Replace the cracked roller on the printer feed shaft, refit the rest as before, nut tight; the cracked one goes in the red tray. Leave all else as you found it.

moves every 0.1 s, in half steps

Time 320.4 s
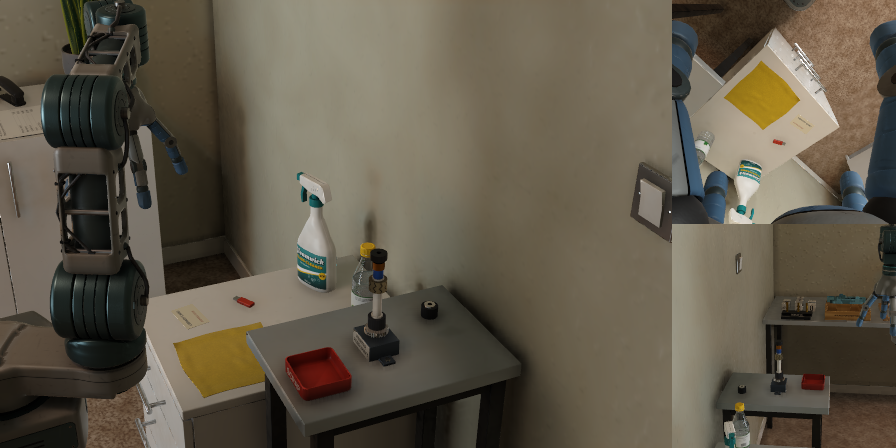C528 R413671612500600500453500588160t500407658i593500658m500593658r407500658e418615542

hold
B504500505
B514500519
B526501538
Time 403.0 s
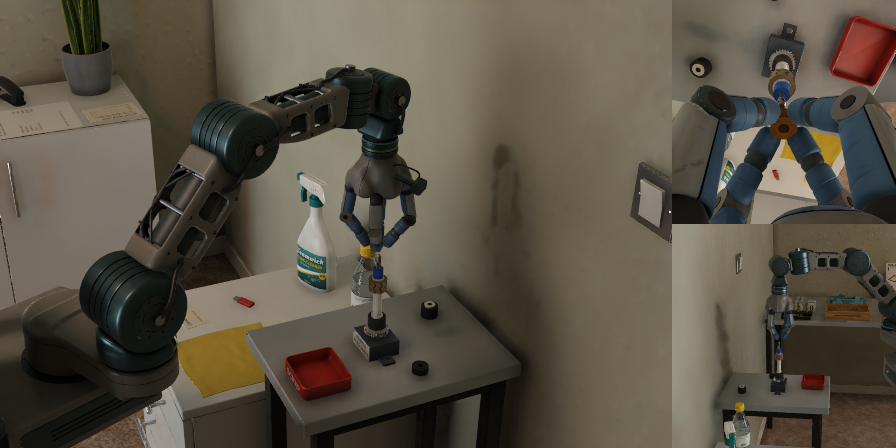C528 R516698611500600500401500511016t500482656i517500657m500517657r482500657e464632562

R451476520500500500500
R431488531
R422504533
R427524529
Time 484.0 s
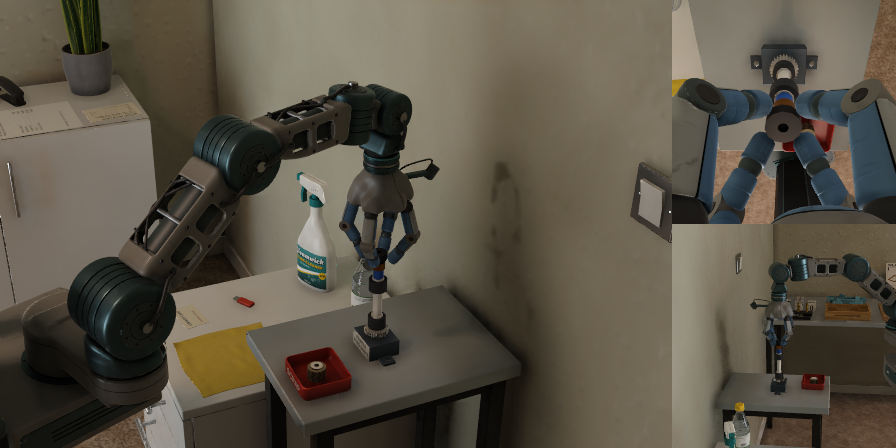C528 R518705610500600500464500407032t500474657i526500657m500525657r475500657e465638561

R500500500500402500500t500497500i504500500
R500500500498394499500m500502501e501504505
R500500500498394499500
R499500502500394500500
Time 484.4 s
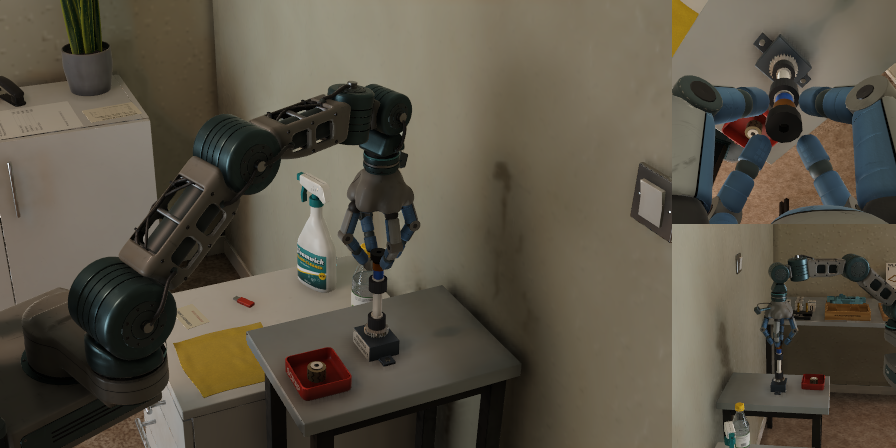C528 R518705610500600500546500411040t500471657i530500657m500529657r471500657e464638561

R500500500500392500500e501504498
R500500500500392500500
R498500499500392500500
R500500500500394500500
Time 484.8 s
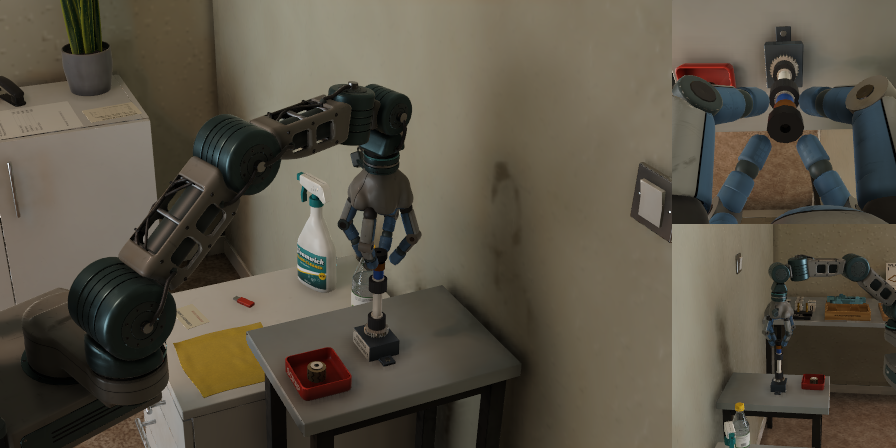C528 R518705610500600500596500471040t500471657i530500657m500529657r471500657e464638561

R500500500500394500500
R500500500500394500500
R500500500498392499500e501510503
R500500500498392499500
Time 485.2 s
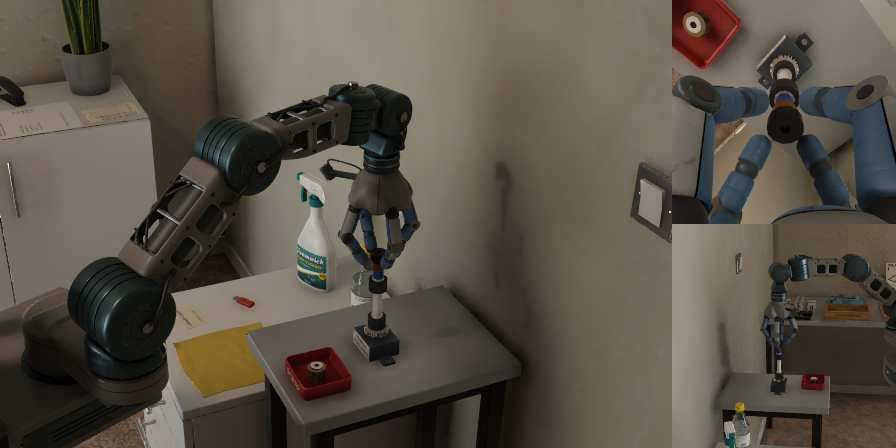C528 R518705610500600500588500548040t500471657i530500657m500529657r471500657e465638561

R499500502500394500500
R500500500500394500500
R500500500500394500500e501506498
R500500500500392500500
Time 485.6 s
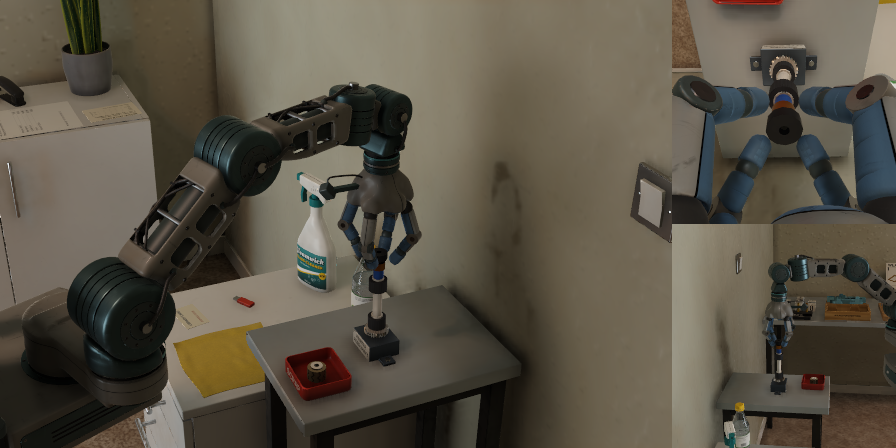C528 R518705610500600500528500596040t500471657i530500657m500529657r471500657e465638561

R500500500498392499500
R500500500498394499500
R499500502500394500500
R500498500500394500500e501504498
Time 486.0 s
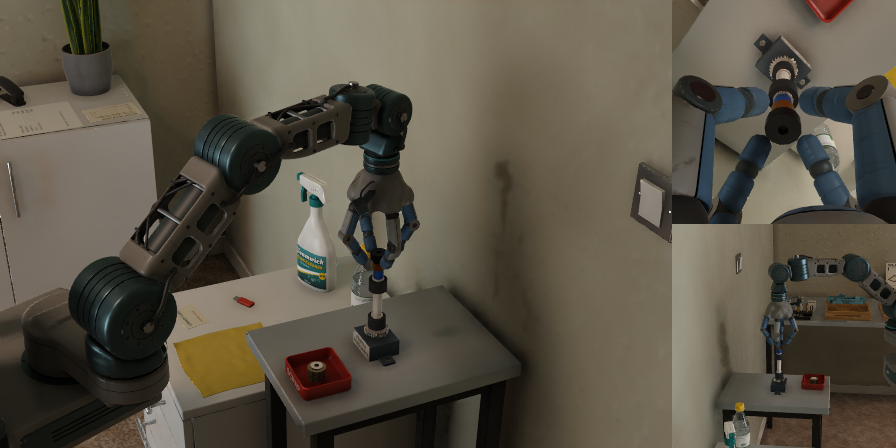C528 R518705610500600500460500592040t500471657i530500657m500529657r471500657e465638561

R500500500500392500500
R500500500500392500500
R500500500500394500500
R500500500500394500500
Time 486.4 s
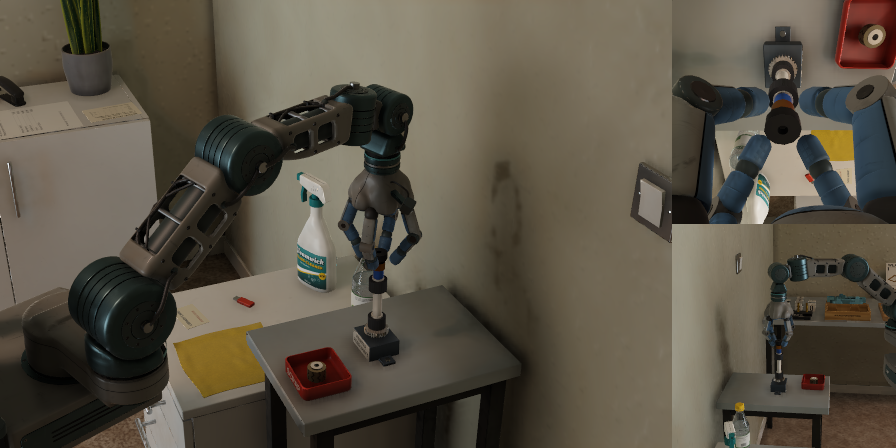C528 R518705610499600500407500536040t500471657i530500657m500529657r471500657e465638561

R500500500501392498500e498502499
R500500500501392498500
R500500500500408500500
R499498502500442500500
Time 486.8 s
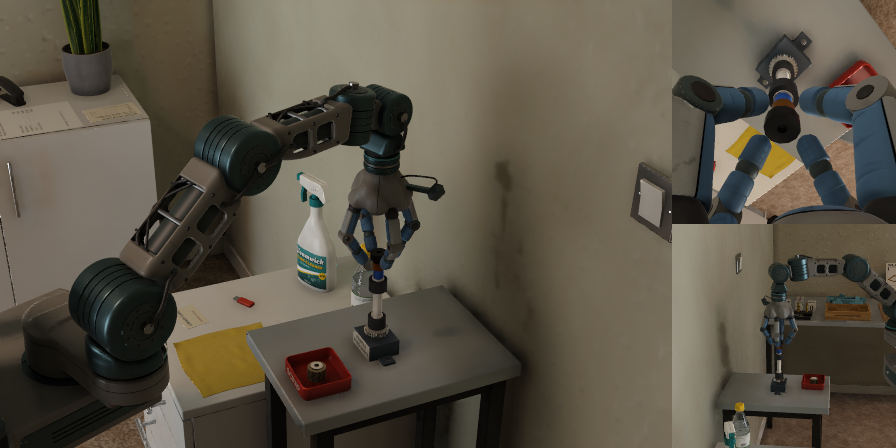C528 R518705610500600500409500458040t500471657i530500657m500529657r471500657e465638561

R500500500500466500500
R500500500500476500500
R500500500500478500500e503514499
R501500503500476500500
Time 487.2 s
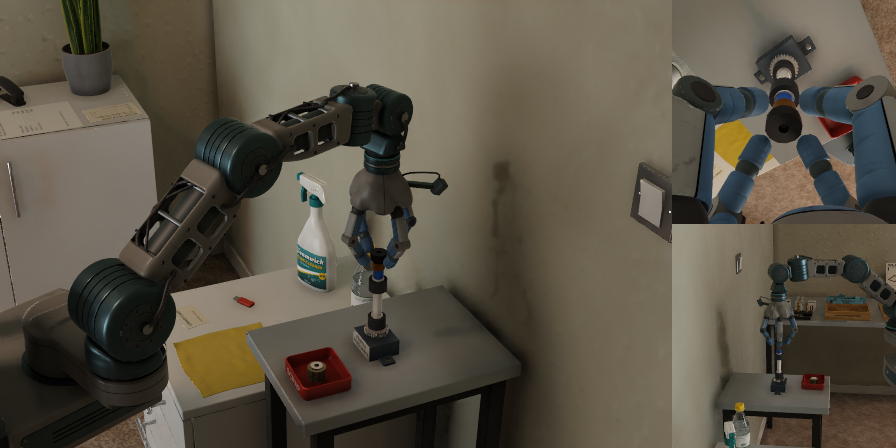C528 R518705610500600500418500443040t500471657i530500657m500529657r471500657e465639561

R500500500500476500500
R499500497500476500500
R499500497498476499500
R498500499498482499500
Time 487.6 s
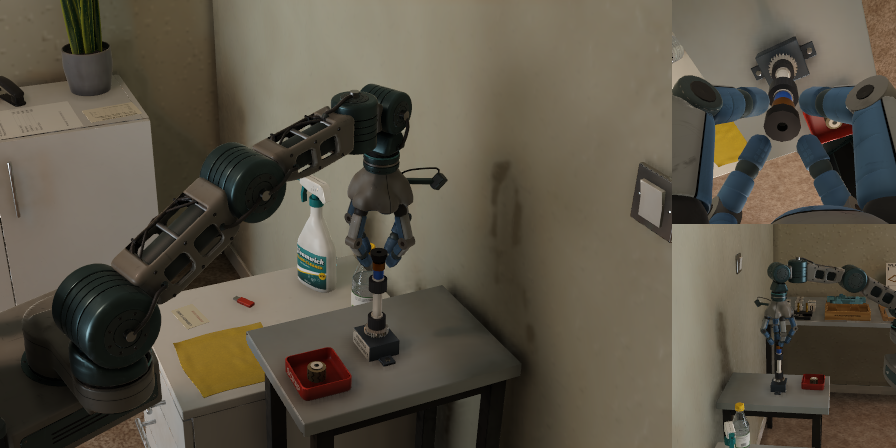C528 R518705610500600500429500429040t500471657i530500657m500529657r471500657e466649561

R500502500500492500500
hold
R500500500
hold
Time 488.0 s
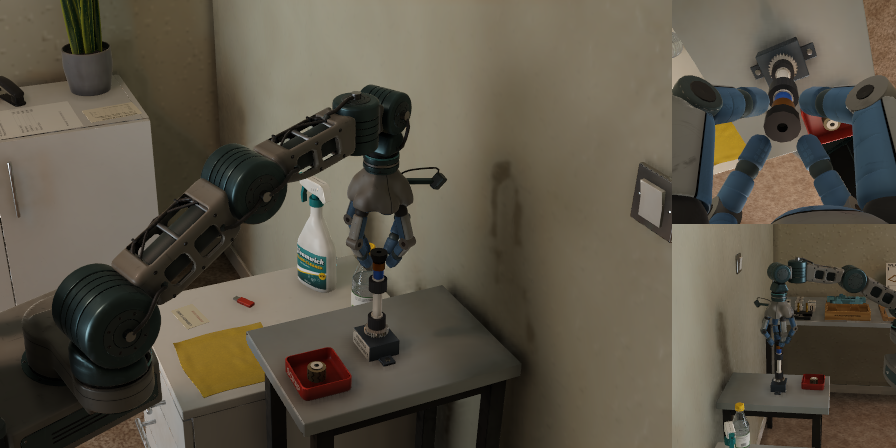C528 R518705610500600500432500427040t500471657i530500657m500529657r471500657e466649561

hold
hold
R502500501
R502502501
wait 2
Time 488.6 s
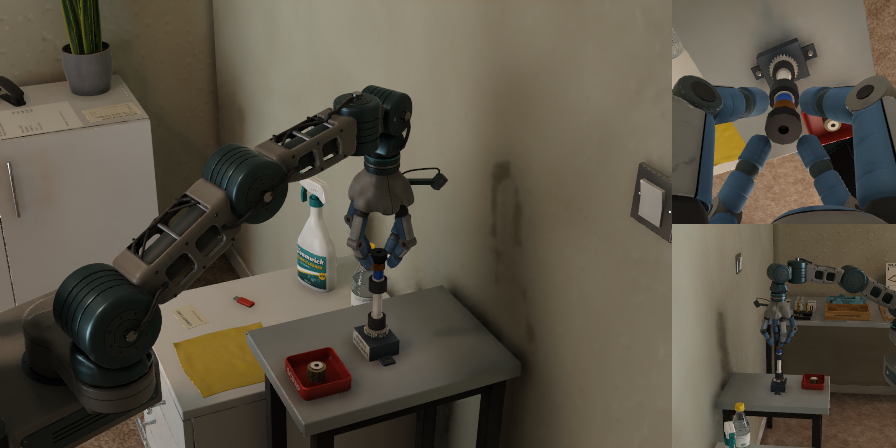C528 R518705610500600500432500427040t500471657i530500657m500529657r471500657e467649561

hold
Rt500510500i490500500m500495500r510500500
hold
Rt500505500i495500500m500495500r505500500
R500500500500502500500i496500500m500495500r504500500
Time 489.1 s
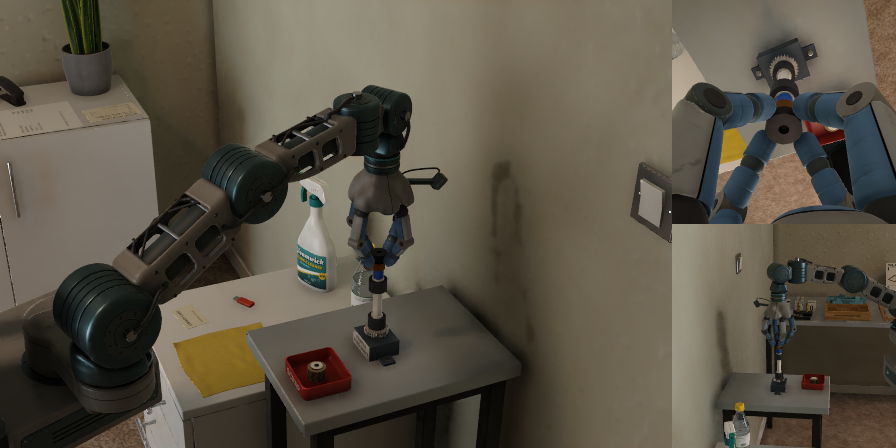C528 R518705610500600500432500427028t500478658i523500658m500525657r477500658e467649561

Ri499500500m500495500r500500499e505502499
R498500499500506500500t500503499i496500499m500497499r504500499
R500500500500522500500t500509496i488500494m500491495r511500495
R500500500500542500500t500514494i481500490m500484491r519500491
